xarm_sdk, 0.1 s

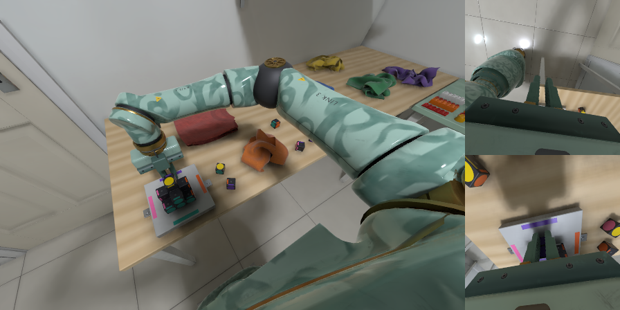R 499 6 42, -14 1 -99, 0 -100 0, 12. L 375 311 182, -1 0 -100, 100 -8 -1, 12. Base. Head -30 52. Camera 205 -37 451, 53 -31 -79, -50 -87 0
right.set_servo_cartesian([498.5, 5.7, 42.2, -179.7, 8.2, -0.1])
right.set_gripper_position(92)
left.set_servo_cartesian([374.7, 311.4, 181.7, -179.4, -0.1, 85.4])
left.set_gripper_position(92)
base.move(0.0, 0.0, 0.0)
head.move(-29.9, 52.1)

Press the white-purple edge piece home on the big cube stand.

right.set_servo_cartesian([511.3, 6.8, 51.2, -179.8, 9.8, 0.1])
left.set_servo_cartesian([373.0, 311.5, 182.3, -179.5, -0.1, 85.4])
base.move(-0.8, 0.0, 0.0)
